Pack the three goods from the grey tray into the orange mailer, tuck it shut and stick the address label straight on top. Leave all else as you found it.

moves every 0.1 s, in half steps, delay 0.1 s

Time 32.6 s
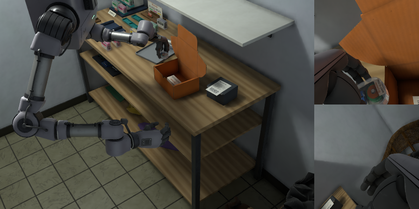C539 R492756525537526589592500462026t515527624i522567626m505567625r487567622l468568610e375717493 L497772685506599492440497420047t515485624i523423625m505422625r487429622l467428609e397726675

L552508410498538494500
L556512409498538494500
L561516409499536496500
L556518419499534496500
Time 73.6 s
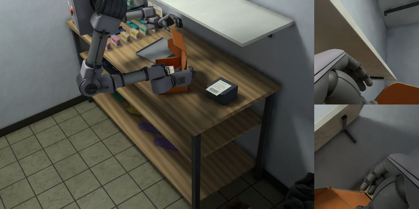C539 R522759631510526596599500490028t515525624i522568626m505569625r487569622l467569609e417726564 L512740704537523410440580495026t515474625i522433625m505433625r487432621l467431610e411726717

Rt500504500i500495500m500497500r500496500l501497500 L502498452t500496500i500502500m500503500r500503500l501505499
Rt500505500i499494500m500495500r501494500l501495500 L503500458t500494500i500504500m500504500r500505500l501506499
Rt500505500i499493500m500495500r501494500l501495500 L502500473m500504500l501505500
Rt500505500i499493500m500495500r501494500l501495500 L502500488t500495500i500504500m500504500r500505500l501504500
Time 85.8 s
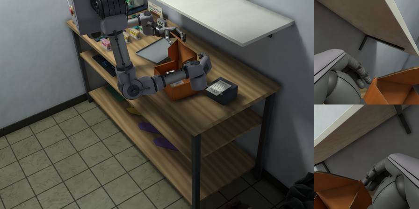C539 R535755645458531585582474551048t515515624i523578626m505578626r486578622l465579609e461733563 L516755691530533410407532480040t515482625i523428626m505427625r487427622l466426609e405732701

R479504502508492482500t501518498i499491499m500495499 L488502486510518483500t501495499i500503499
R474506493510496477500t500499500i500501500m500500499 L477504485514508475500t501491499i500506499m500501500r501507500l501506500
R467510487512500471500t500494501m500502501 L468506485514502471500m500501500
R468512485514500471500t500490501i500503500 L468508485514500471500
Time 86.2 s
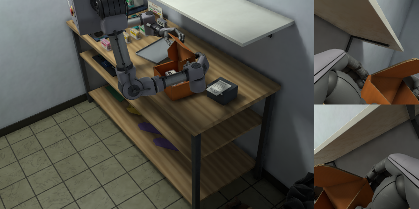C539 R530756644460532586575457551041t515520624i523576625m505576625r487577622l465578609e460733561 L511755688528536411412548492032t515476624i522431625m505428625r487433622l467432609e404731702

R469512487514500471500t500493500 L468510485514500471500t500495499i500505499m500502500r500502500l501503500
R471514486514500471500t500496500 L470512484514500471500
R469518487514500471500 L468514485512500471500r500501500
R471520486514500471500 L468518485513500469500m500501500r500501500
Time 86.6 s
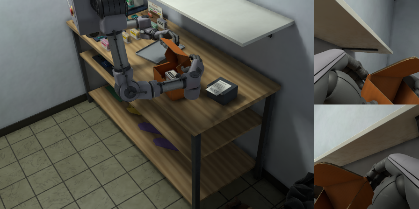C539 R524759641467531589563438546049t515513624i523578625m505577626r487577622l465578609e457732557 L506757685536538415424565497029t515474624i522431625m505430625r488435622l468434609e399731701

R473520487513498469500t500501500m500499499 L471520486513502469500t499499500
R476520488513496469500t500509500i500496500m500497499r500498500l500498500 L473520487514502471500t499500500i500504500
R478520489511494468500t501516498i499493499m500496499 L476522488514500471500t499501500i500503500m500499500
R478522489508494467500t501521496i499490498m500495499r500495500l501494500 L475524486514500471500
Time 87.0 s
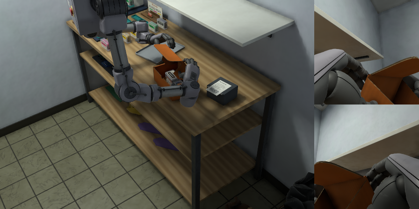C539 R519763639472530591546421540041t515519624i523576625m505575625r487576622l466577609e459732557 L500761683545538419441580505029t515474624i522430626m505430625r488435622l468435609e397731701

R480522488508492467500t501515497i499492499 L478526487513500473500t500501500
R483522490508492467500t501507499i499492499m500496500r501494500l501495500 L478526489513500473500
R486522493506492465500t500496501i500496500r501494500l501495500 L481526490513502473500t500501500
R486524493506494465500t500496502i500496500r501494500l501495500 L483526490511502474500
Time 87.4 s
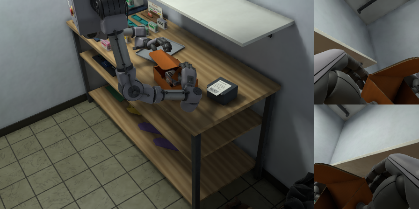C539 R515767636475532591523410538026t516529623i523571625m505570624r487569622l467570609e462732559 L496767681552536423458590513031t515476624i522432625m505429625r488435622l468435609e398731700

R486524493506494465500t499498501m500498500l501496500 L486526491511500474500
R487522494504494468500r500497500 L486526493512500476500i500501499
R492518497503496475500t499500500i500498500l500498500 L490522496510502481500m500499500
R496512495502496482500t500499500i500499500m500500501 L493514499506502487500
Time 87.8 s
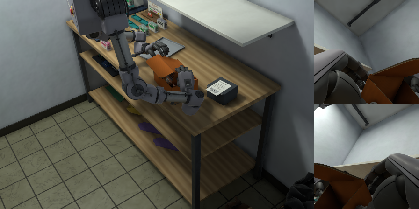C539 R513772635479534592501406535028t515526624i523570625m505568624r488565622l468566609e466732561 L493772679558532425473594520031t515477624i522431625m505429625r488435622l468435609e402732699

R504502488501498491500 L496504510504500494500i500501500
R515494479499500496500t500499500i500499500 L493494525
R530484468491500499500t500501500m500500499 L487478537499500503500i500501500
R545478467484498502500i500500499l500501500 L485460545495500504500i500499500
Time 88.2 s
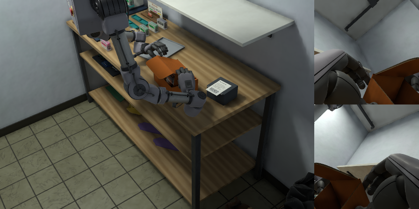C539 R516771631480536591497407537030t515525624i523571626m505568625r488564622l468565609e468731558 L491770684559532426476595522032t515477624i522432625m505428625r488435622l468435609e400731702

R560482472472498505500t500499500i500501500m500501500r500501500 L492434544494498507500t500501500m500499500r500499500l500499500
R566490489466498507500t500496500i500504500m500505500r499507500l499506500 L504416537492498512500t500502500i500498500r500498500l500498500
R566498504462498509500t500492500i501507500m500508500r499511500l498511500 L514402525489498515500t500506500i501494500m500495500r499491500l498492500
R560504515461496509500t500490500i501509500m500511500r499512500l497512500 L521398509488498518500t500509500i501490500m500492500r499486500l497488500
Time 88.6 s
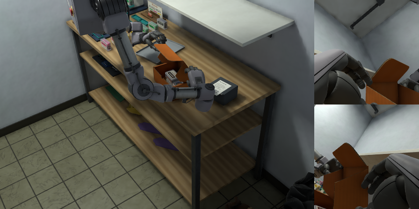C539 R529769627476555580500417556037t515521624i523575625m505573625r487571622l467571610e475728555 L491754691557533425468593516037t515479624i523429625m505426625r487432622l467431609e391726710

R548510524462496507500t500488500i501510500m500511500r499513500l497512500 L527402487487496520500t500511500i501488500m500490500r499485500l497487500
R539514534461496505500t500488500i501510500m500511500r499513500l498512500 L529408469486492519500t500511500i501489500m500489500r499487500l497488500
R529516540462494502500t500488500i501511500m500511500r499513500l498511499 L525426445484486515500t500511500i501489500m500489500r499488500l498488499
R520518546461494498500t500489500i501511500m500511500r499511500l498509498 L521444423484482509500t500511500i501489500m500489500r499489500l498490498
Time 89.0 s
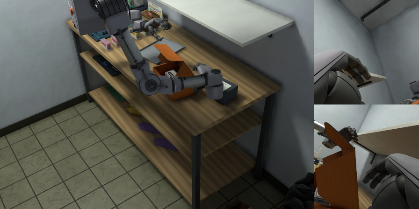C539 R537773633471573561501436577066t515506624i524588625m505587625r486588622l463588609e481728565 L497735686556533424455589506065t515493624i524414625m505413625r486414622l464414609e384725710

R514524551460494497500t500489500i501511500m500511500r499511500l498508497 L518462405486478501500r499492500l499494498
R508528553462492496500t500489500i501507500m500511500r499510500l498508497 L513478402488476498500l499496499
R506532553461492494500t500490499i501506500m500510500r499509500l498507497 L511490399490476496500
R502536549463492493500r499506500l499505497 L509500404490480496500
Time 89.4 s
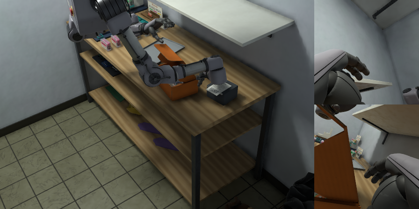C539 R540779643470588537495460591094t515492624i525600625m505602625r484601622l461597606e484728582 L500729666568526432455589490079t515500624i525406625m505406625r485406622l462406607e381729678

R499530535472496494500i500504500l499504498 L507506426492486497500
R498522522481498497500t500499500 L505510453496492500500
R499512509490498497500 L501508476498496501500
hold
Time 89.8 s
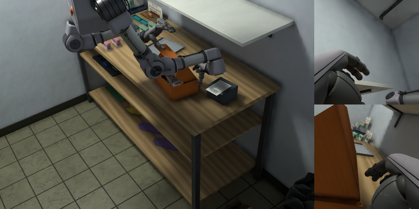C539 R539784648471593523491474596096t515489623i526602625m505604625r484604622l460601604e484726592 L502730655573523436457589483079t515500624i525406625m505406625r485406622l462406607e383727657

R500502500 L499502498
hold
hold
hold
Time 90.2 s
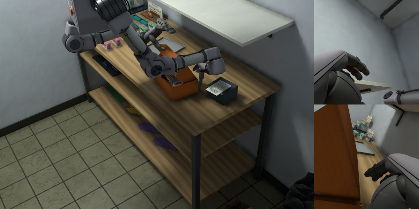C539 R540784648472593522491474596096t515489623i526602626m505604625r484604622l460601604e484726592 L502731654573523436457589483079t515500624i525406625m505406625r485406622l462406607e383727656

R498508505 L498510501502498499500
R494516511 L496522500504494499500
R487526516 L487536494504492500500
R485530517 L478544489506490500500
R487526510 L473548487508490499500
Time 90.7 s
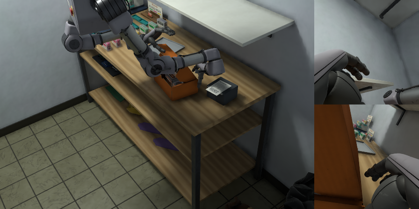C539 R538788650471593522491474596096t515489623i526602626m505604625r484604622l460601604e484726594 L500736654576524440458589483079t515500624i525406625m505406625r485406622l462406607e381725656

R491516506 L473550487508490499500
L476548488507490497500t500501500
R498502501 L478550487509490496500
L485550489509490496500t500502500
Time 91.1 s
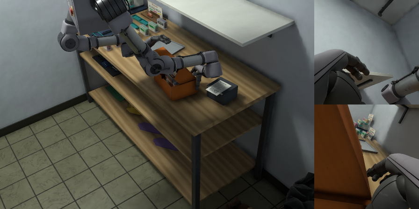C539 R536791651472593522491474596096t515489623i526602626m505604625r484604622l460601604e484726595 L495746652581526447461591485078t515499624i525406625m505406625r485406622l462406607e377724656

L491552493509488496500
L499550496509486496500t499503500
L506548500512486497500
L517542504512486497500t498503500
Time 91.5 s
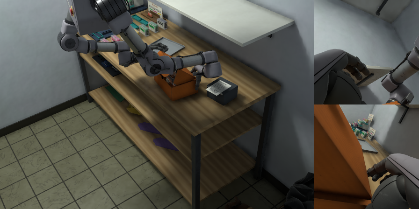C539 R536791651472593522491474596096t515489623i526602626m505604625r484604622l460601604e484726595 L493757651586527457465593488079t516500624i525406625m505406625r485406622l462406607e379725656

L525534507511486496500
L523522508509488496500
L517514506507490497500
Ri500503499 L510508503
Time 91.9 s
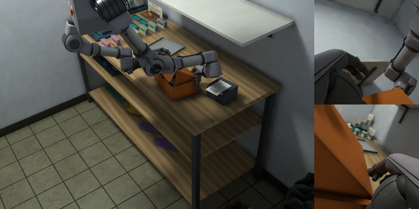C539 R536791651472593522491474596096t515489623i526602626m505604625r484604622l460601604e484726595 L498763652590528467468594492080t516501625i525406625m505406625r485406622l462406607e383727658

Lt497502500
hold
Ri500502499 Lt497501500
Ri500502499 L501500502t498501499i500502500m500502500r500501500l500501500
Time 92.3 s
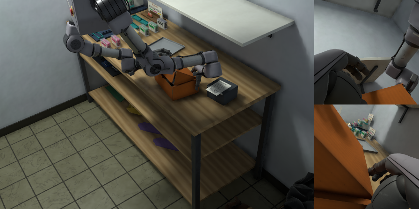C539 R536791651472593522491474596096t515489623i526603625m505604625r484604622l460601604e484726595 L498764652591528469468594492081t516501625i525406625m505406625r485406622l462407607e384727658

L501502502t499498499m500503500r500503500l501502501
L501506502t499497499i500504500m500504500r500504500
L500510500500500500500t499495500i500504500m500504500r500504500l501504501
L500514500t499495500i500504500m500502500r500505500l501505501
Ri500504498 L498516501501500502500t499482500i499510500m500505500r500504500l501504501
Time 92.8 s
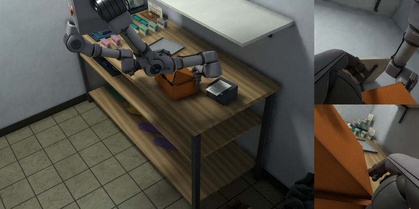C539 R536791651472593522491474596096t515489623i526602625m505604625r484604622l460601604e484726595 L498765653591528469468594492071t516497624i524411625m505410625r485410622l463411609e384728659

L498518501t500476499i499514500m500508500r501506500l501505500
L500516500t501467494i498519498m500512499l501504500
L500516500500498500500t501474493i499517497m500513498r501509500l502508500
Ri500505498 L500518500499498503500t497516501i501494501m500506500r500504500l501503500
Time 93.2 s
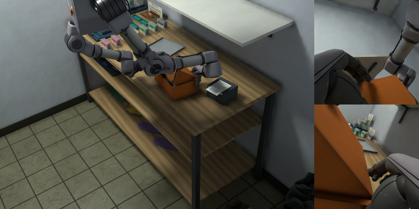C539 R536791651472593522491474596096t515489623i526603625m505604625r484604622l460601604e484726595 L498768653591529469467594492029t518467622i523429624m505417625r486417622l464417609e385728660

L497520499t495526504i501490502m500506500r500504500l501504500
L500520500500500504500t495530504i501487502m500506500
L504520500t497508501i500495501m500502499r500501500
L505518502498500505500t500484498i500502500m500504499r500502499l501504500
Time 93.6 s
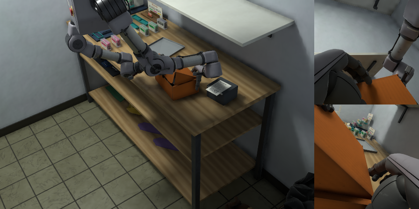C539 R537791651472593522492474596096t515489623i526604625m505604625r484604622l460601604e484726595 L496772652590530470466594491051t515488624i523429624m505417626r486420622l465422609e386729660

L505518502495500509500t502466494i499510499m500508499r500504499l500502500
L503516503494500513500t504458487i499516497m500512498r500505499l500503500
L503514501491502516500t504471488i499514497r500504500l500502500
Ri500502499 L500512500488502520500t501494497i500503499m500504499l500501500
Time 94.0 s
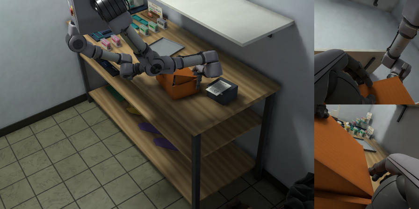C539 R537791651472593522493475597096t515489623i526605625m505604625r484604622l460601604e484726595 L496775652588534468461592489003t517451616i522441622m505426624r487424621l466425609e385728660

R493498499 L497510499487502522500t499519507i501489503m500498501r500499500l500499500
R498484494i500502499 L492512497486504525500t498532509i502482504m500496502r500498500l499498500
R503468492t500505501i500500499m500497501r500499500l500499501 L490516496485504523500t498529507i502481504
R510456487504496499500t500508501i500496500m500494500r500496500l501496502 L491528495488502518500i502480503l500499500
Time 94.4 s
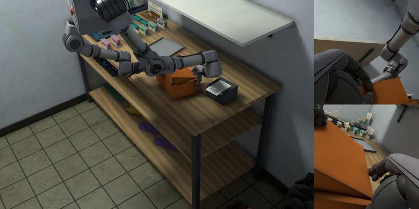C539 R537789651472593522492475596096t515489623i526603625m505604625r484604622l460601604e483726594 L494777652581543461447583483028t516473623i522437623m505423625r486421621l465422609e381726657

R513456480507500497500t500510501i499493500m500491500r501492500l501494503 L494536496490502513500i502480502r500503500
R513464452516506496500t500510500i499492499m500490500r501490500l501493503 L497538497i501488501l501502501
R509476425525512497500t500511500m500489501r501490500l502493503 L497536497i500502500r500502500l501502501
R506494412530516494500t500510500i500494499m500489500r501490500l502492503 L496528495i499506500
